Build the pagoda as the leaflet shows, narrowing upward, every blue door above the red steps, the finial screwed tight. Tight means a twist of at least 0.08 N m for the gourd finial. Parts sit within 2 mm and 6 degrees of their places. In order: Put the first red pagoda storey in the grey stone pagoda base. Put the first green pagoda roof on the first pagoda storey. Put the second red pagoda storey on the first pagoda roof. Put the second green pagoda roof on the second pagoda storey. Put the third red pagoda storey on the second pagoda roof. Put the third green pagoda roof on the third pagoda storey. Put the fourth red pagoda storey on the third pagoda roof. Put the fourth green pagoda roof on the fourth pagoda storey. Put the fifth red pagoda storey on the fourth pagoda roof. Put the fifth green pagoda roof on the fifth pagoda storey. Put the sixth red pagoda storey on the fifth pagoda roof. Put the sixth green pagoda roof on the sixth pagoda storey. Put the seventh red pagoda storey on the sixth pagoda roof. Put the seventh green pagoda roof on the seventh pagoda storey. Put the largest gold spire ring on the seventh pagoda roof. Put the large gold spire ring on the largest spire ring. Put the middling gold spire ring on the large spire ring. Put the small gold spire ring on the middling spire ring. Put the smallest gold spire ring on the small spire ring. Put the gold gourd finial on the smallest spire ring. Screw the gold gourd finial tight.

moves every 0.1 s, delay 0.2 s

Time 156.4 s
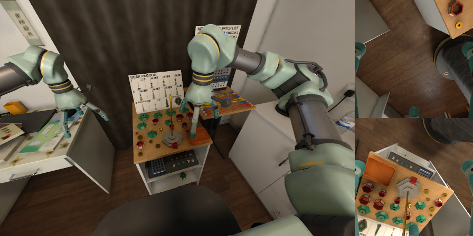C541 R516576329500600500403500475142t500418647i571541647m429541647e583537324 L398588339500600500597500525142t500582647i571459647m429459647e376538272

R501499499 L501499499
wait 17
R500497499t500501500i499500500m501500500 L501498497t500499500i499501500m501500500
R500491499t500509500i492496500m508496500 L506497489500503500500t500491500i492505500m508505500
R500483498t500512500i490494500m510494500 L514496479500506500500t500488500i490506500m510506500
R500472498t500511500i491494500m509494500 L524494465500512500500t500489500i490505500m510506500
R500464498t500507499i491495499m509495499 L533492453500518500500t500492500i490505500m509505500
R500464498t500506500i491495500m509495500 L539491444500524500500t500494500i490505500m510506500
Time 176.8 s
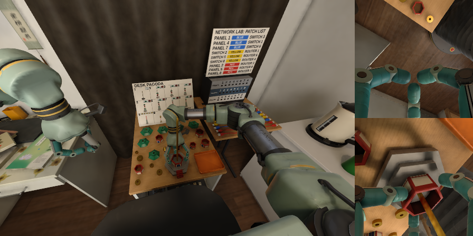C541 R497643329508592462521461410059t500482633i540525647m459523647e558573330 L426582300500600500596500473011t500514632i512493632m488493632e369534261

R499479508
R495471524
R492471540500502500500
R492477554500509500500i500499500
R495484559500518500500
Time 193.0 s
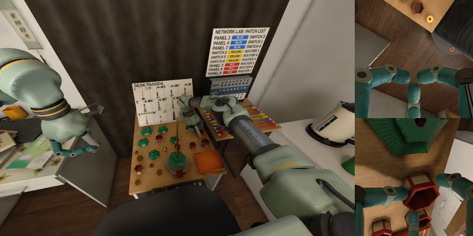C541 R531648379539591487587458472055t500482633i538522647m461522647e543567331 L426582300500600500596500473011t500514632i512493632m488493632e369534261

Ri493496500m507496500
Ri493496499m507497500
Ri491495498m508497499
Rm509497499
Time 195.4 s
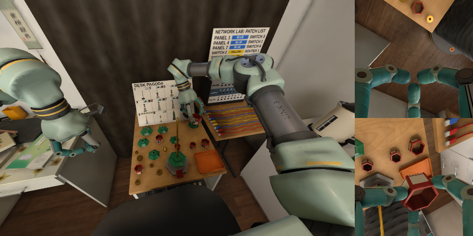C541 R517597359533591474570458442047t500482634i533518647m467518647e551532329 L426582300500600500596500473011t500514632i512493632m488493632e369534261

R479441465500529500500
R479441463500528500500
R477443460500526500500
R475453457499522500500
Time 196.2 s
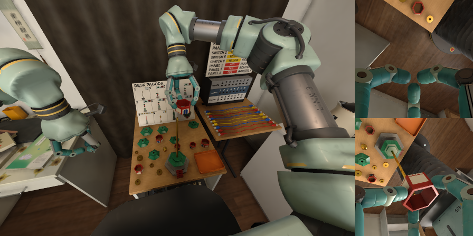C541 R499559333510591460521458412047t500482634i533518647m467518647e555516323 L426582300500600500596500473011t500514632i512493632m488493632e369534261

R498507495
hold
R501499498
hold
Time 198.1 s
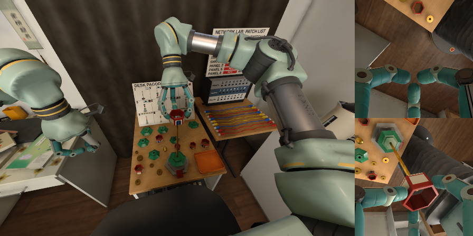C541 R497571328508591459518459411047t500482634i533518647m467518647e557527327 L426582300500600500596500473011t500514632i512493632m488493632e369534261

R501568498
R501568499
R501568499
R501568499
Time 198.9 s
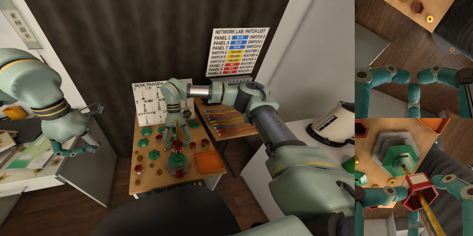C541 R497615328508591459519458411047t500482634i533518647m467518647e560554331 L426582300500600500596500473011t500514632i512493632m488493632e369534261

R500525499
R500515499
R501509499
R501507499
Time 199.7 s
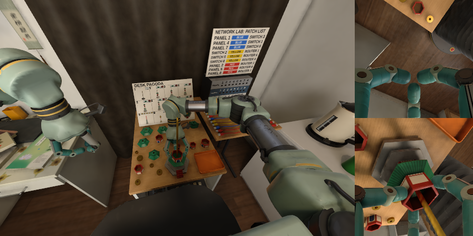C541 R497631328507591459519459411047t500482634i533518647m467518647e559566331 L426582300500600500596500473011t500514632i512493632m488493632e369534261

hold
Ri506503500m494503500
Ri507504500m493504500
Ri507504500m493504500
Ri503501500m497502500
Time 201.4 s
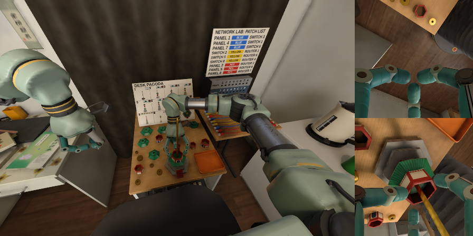C541 R496626332507591460519459411052t500482633i537520647m464520647e556561332 L428584308498600500595502467011t500514632i512493632m488493632e374534269

R541466542 L518523564506521509500
R553465530i501501500 L518526562507523510500
R562466514 L517529560508524510500
R566468501 L517532558509525509500
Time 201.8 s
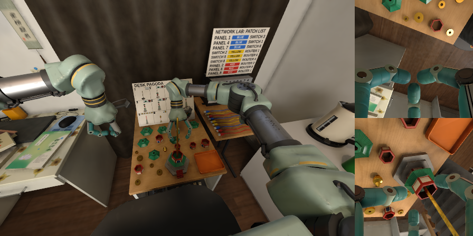C541 R501617347507591459519459411053t500481633i536521646m463521647e556553331 L432591326490599505586511451011t500514632i512493632m488493632e384533278

R565470487e557481485 L516536556509525508500
R563472476e561486480 L515539555510525508500
R557472464 L513542553510525507500
R553473456 L512545551511524507500
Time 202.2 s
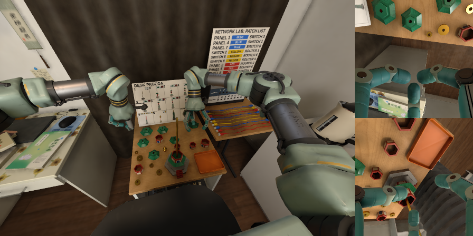C541 R525605349507591460519459411054t500481633i537522647m463521647e578543326 L438603350482597519565526428011t500514632i512493632m488493632e398540291

R547474448 L512548549511523505500
R542476444e533495480 L511551547511521504500e523549513
R536478443e546496468 L510552542509519503500e522551511
R530480445 L508552534508516502500
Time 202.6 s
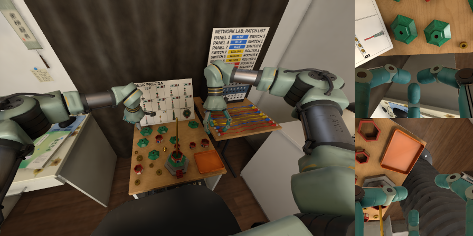C541 R543596335507591460519460410054t500481633i537522647m463521647e599540315 L442619368482592535541539417011t500514632i512493632m488493632e406552297

R524483453500500500500 L505546522506511502500
R517487464 L502538510504507501500
R510492478 L500523502
L499511499
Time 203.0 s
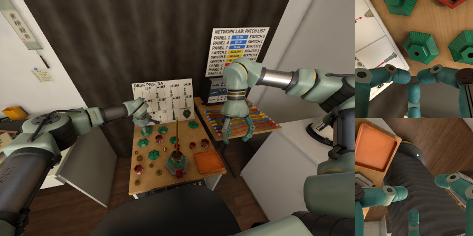C541 R554591318507592460519460410054t500481633i537522647m463521647e611540305 L445636380486589544525546415011t500514632i512493632m488493632e412566299

L499502499501500499500
hold
hold
hold
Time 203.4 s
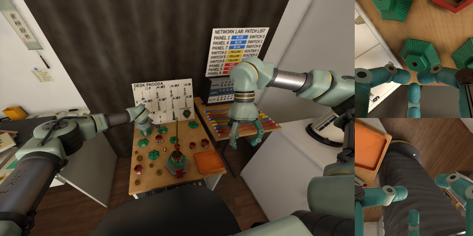C541 R556589314508591460519459411054t500481633i537522647m463521647e613540304 L445640380487588546523547415011t500514632i512493632m488493632e412568299

hold
R498498498 L499498498
R497498498 L498498498
hold
hold
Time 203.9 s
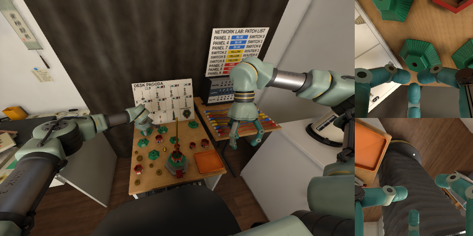C541 R555589314508591460519459411054t500481633i537522647m463521647e612540304 L445640380487588546523548415011t500514632i512493632m488493632e412568299

L499498499
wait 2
Li502499505m498499505
Li509495506m491495506
Li509495506m491495506
Li509495506m491495506
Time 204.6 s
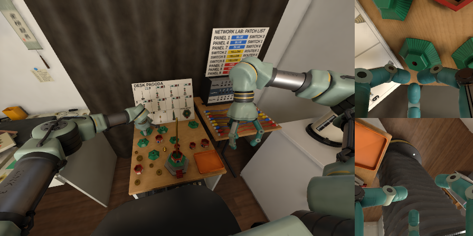C541 R555589314508591460519459411054t500481633i537522647m463521647e612540304 L445640380487588546524548415012t500514632i513493634m488493633e411568298

Li506497505m494496505
Li505497504m495497504
Li505497504m495497504
Li505497504m495497504
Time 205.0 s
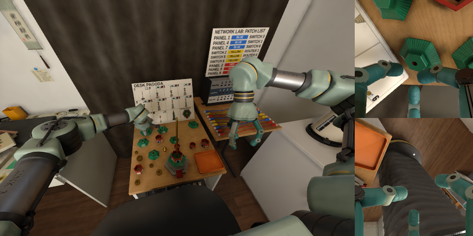C541 R555589314508591460519459411054t500481633i537522647m463521647e612540304 L445640380487588546524548415028t500514633i523487642m477487642e411568298

hold
Lt500501500
Lt500501500
hold
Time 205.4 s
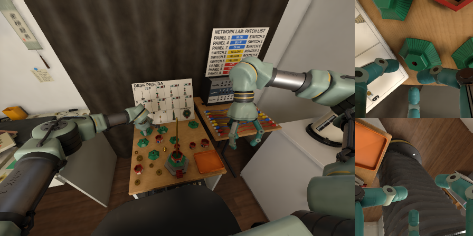C541 R555589314508591460519459411054t500481633i537522647m463521647e612540304 L445640380487588546524548415037t500513633i529483647m471483646e411568298

hold
L500504499
L500510499500501500500
L500518500
L500520501
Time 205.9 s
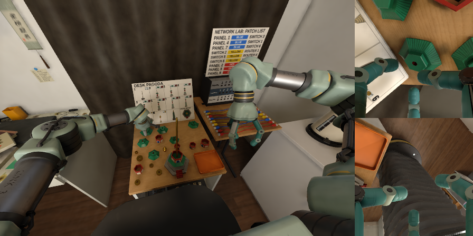C541 R555589314508591460519459411054t500481633i537522647m463521647e612540304 L445640380487588546524548415038t500514633i529483647m471483647e412568298

L499519502
L499515501
L498508500
hold
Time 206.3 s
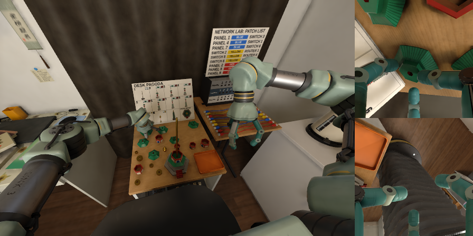C541 R555589314508591460519459411054t500481633i537522647m463521647e612540304 L445648381487588546523547415038t500514633i529483647m471483647e414574298

hold
hold
Li492505500m507504500
hold
Li492505500m507504500
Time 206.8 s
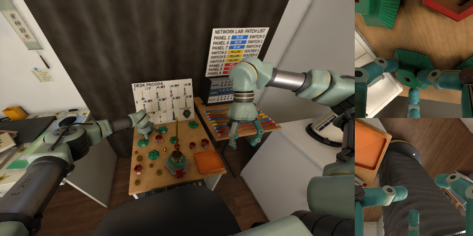C541 R555589314508591460519459411054t500481633i537522647m463521647e612540304 L445649381488588546523547415038t500514632i529483647m471483647e414575298

Li491505499m508504500
Li490505498m509504500
Lm510503499
hold
L500501498
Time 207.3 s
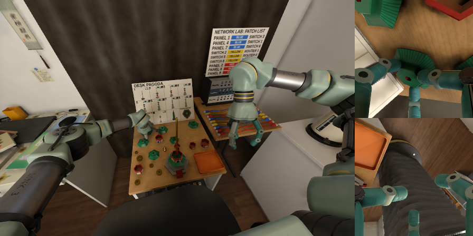C541 R555589314508591460519459411054t500481633i537522647m463521647e612540304 L444649382487588546523548415033t500514633i526486649m474486649e414574299

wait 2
L500500498
L500499498
L500498498
L500496498
L500494498
L500489498
L501478497
L503466494
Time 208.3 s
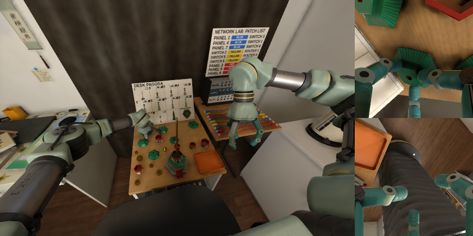C541 R555589314508591460519459411054t500481633i537522647m463521647e612540304 L445648381487588546523547415033t500515633i526487649m475486649e414574298

L509451487
L516441479
L523434473e491457500
L526434469e495456499
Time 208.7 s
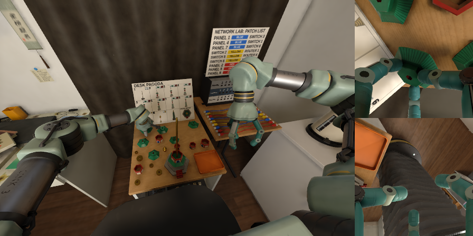C541 R555589314508591460519459411054t500481633i537522647m463521647e612540304 L446637379487588546523548415033t500515633i526488649m475486649e411563299

L528435467500501500500e499458499
L529435466
L530436465
R499499499 L531438464500501500500
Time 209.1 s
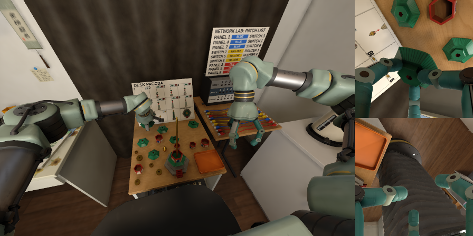C541 R555589314508591460519459411054t500481633i537522647m463521647e612539304 L455615370488588547522548415033t500515633i526488649m475486649e409548298

L532438463
L532439462500502500500
L532439462
L532440462e520460493
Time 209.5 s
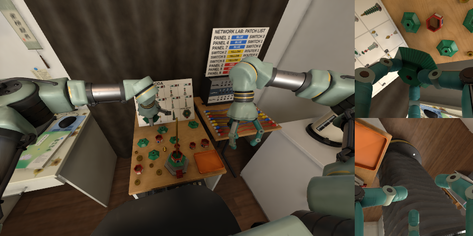C541 R555589314508591460519459411054t500481633i537522647m463521647e612539304 L465597359488587547521549415033t500515633i526488649m475486649e411536297

L533442461500501501500
L534444459
L536447457500502501500
L538451455
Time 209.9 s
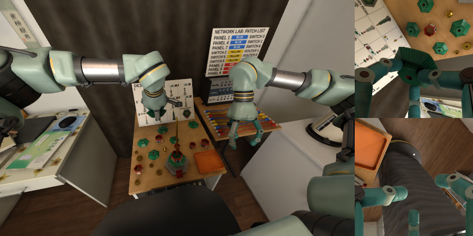C541 R555589314508591460519459411054t500481633i537522647m463521647e612539304 L476577347489587547520549415033t500515633i526488649m475486649e417521294

L539466454
L539483454
L530501464e526497503
L520510476
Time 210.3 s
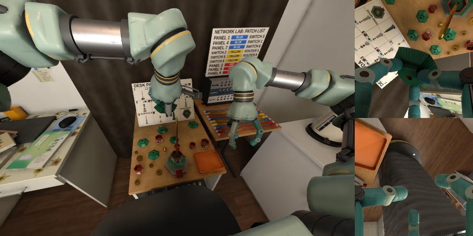C541 R555589314508591460519459411054t500481633i537522647m463521647e612539305 L490560331489587548518549415033t500515633i526488649m475486649e429505289

L508510488
hold
hold
hold
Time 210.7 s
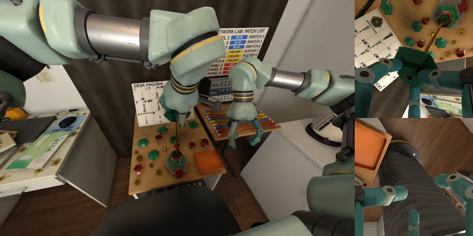C541 R555589314508591460519459411054t500481633i537522647m463521647e612539305 L497563323488587547518549415033t500515633i526488649m475486649e434507291

hold
L500500499501499499500
L500503500
L500507499501498499500
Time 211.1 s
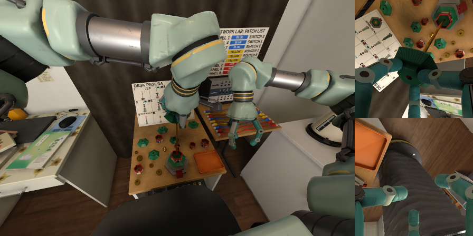C541 R555589314508591460519459411054t500481633i537522647m463521647e612539305 L497563323489587547518549415033t500515633i526488649m475486649e434507291

L499509499501499499500
L499512498
L499517499
L499528498
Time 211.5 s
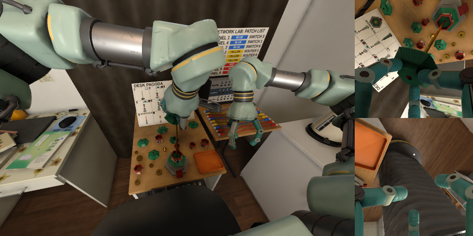C541 R555589314508591460519459411054t500481633i537522647m463521647e612539305 L497565323489587548520549415033t500515633i526488649m475486649e434508292

L500540499
L500553498e505536518
L500561499e506541519
L499566498e506547519
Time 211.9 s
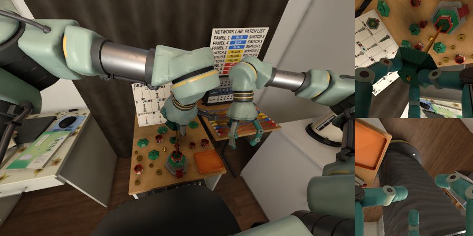C541 R555589314508591460519459411054t500481633i537522647m463521647e612539305 L497574323489587548520550416033t500515633i526488649m475486649e434513294

L499567498e507547517
L499568498e507548515
L499567498e508549513
L499563498e508547510
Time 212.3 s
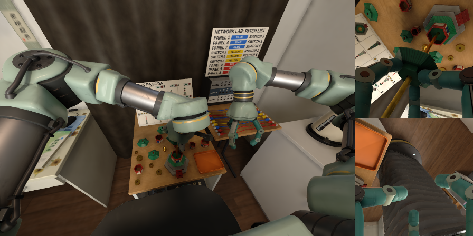C541 R555589314508591460519459411054t500481633i537522647m463521647e612539305 L497595323489587548520550416032t500515633i526488649m474486649e436527301

L499556498e506545508
L499542499e504534505
L499527499
L500515498
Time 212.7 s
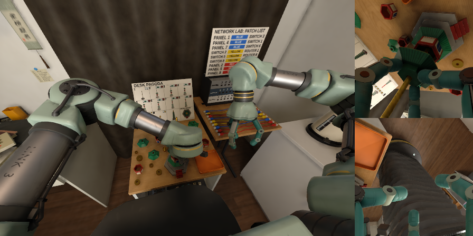C541 R555589314508591460519459411054t500481633i537522647m463521647e612539305 L497620323489587548520550415032t500515633i526488649m474486649e439546305

L500509498
hold
hold
hold
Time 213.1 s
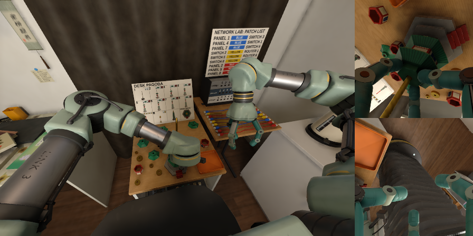C541 R555590314508591460519459411054t500481633i537522647m463521647e612540305 L497627323489587548520550416032t500515633i526488649m474486649e440549305

Li506496500m496498500
Li508495500m493496500
Li508495500m491495500
Li504498500m496498500
L499499499i499501500m501501500
